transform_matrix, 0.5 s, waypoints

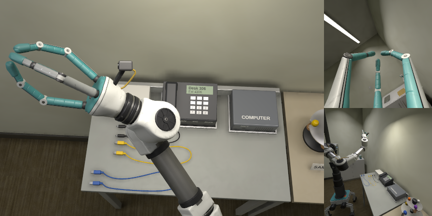R 491 -12 748, -3 85 52, 33 50 -80, 21, tips 0 -17 199, 15 8 200, -15 8 200. Base. Camera 266 -347 1248, 38 12 -92, 29 -96 -1
matrix: 0.942 0.334 -0.031 0.491 -0.150 0.502 0.852 -0.012 0.300 -0.798 0.523 0.748; gripper: 0.021; thumb: 0.000 -0.017 0.199; index: 0.015 0.008 0.200; middle: -0.015 0.008 0.200
base: 0.000 0.000 0.000

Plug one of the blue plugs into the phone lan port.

matrix: 0.614 -0.625 0.482 0.632 -0.064 0.570 0.819 -0.001 -0.787 -0.534 0.310 0.573; thumb: 0.000 -0.017 0.200; index: 0.015 0.008 0.199; middle: -0.015 0.008 0.199
